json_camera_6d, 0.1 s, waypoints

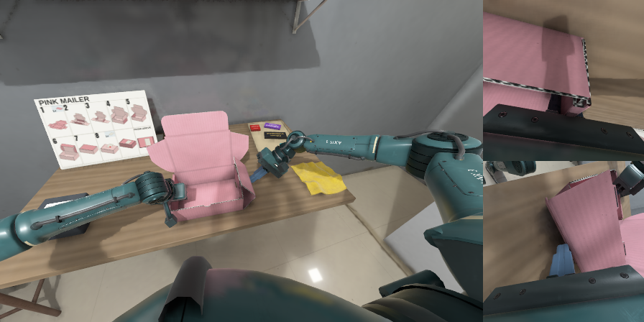R 43 67 608, -69 62 37, -72 -56 -41, 0. L -238 133 585, -11 33 94, -98 13 -16, 9. Base. Head -14 41. Camera 510, 0 -75 -66
{"right": {"position": [0.043, 0.067, 0.608], "rotation": [0.052, 0.552, -0.832, -0.720, -0.557, -0.414], "gripper": 0.000}, "left": {"position": [-0.238, 0.133, 0.585], "rotation": [0.172, 0.935, -0.311, -0.980, 0.128, -0.155], "gripper": 0.009}, "base": [0.000, 0.000, 0.000], "head": [-0.249, 0.721]}

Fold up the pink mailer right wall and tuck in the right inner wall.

{"right": {"position": [0.042, 0.067, 0.611], "rotation": [0.048, 0.549, -0.835, -0.725, -0.556, -0.407], "gripper": 0.000}, "left": {"position": [-0.238, 0.145, 0.595], "rotation": [0.173, 0.934, -0.314, -0.980, 0.130, -0.154], "gripper": 0.000}, "base": [0.000, 0.000, 0.000], "head": [-0.247, 0.721]}
